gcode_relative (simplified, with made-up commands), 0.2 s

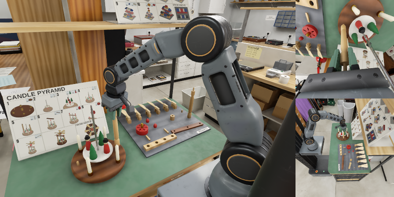R 496 226 224, 16 7 -98, -43 90 0, 21. Base. Camera -103 389 622, 78 -42 -47, -47 -88 2

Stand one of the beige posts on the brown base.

G91 G1 X-0.4 Y-0.1 Z-4.1 A0.3 B0.0 C0.0 S10.8
